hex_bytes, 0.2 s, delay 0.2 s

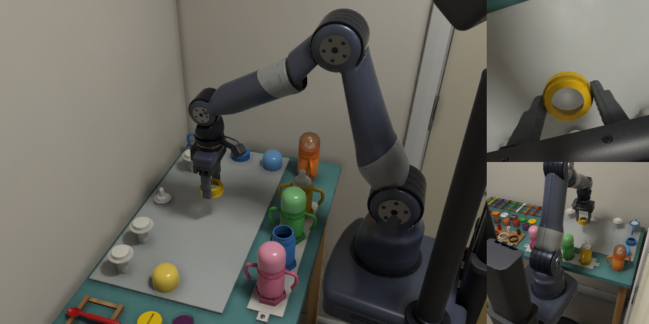R -91 772 990, -1 100 0, -28 0 -96, 57. Base. Camera 883, -1 58 82, 100 1 0

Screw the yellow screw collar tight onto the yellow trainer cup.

A2978773C7F97EA65C835800800800
